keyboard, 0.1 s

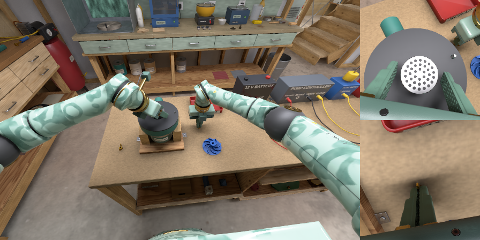R 97 558 455, -1 100 0, 100 1 10, 2. L -89 397 392, 29 82 49, 84 2 -54, 68. Base. Head -6 49. Camera 1419, 0 75 66, 100 0 0

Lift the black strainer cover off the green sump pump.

R> x2
